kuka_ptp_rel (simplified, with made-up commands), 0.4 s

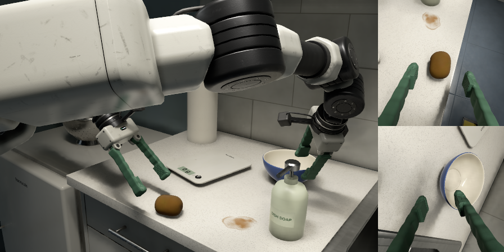R joints -47 134 55 54 -40 39 162, 784 -489 104, 40 39 -83, 60 58 56, 50. L joints 113 2 -93 94 -43 -12 -86, 511 -226 75, 12 -68 -72, -98 -17 0, 84. Torso joints 438. Camera -37 -805 467, 73 61 -31, 65 -76 0

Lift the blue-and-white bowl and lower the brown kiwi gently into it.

R: PTP_REL {A1 -5.39, A2 3.98, A3 1.14, A4 -5.05, A5 3.40, A6 0.18, A7 1.24}
L: PTP_REL {A1 -2.50, A2 -4.46, A3 -2.24, A4 -7.46, A5 3.09, A6 1.05, A7 -5.00}
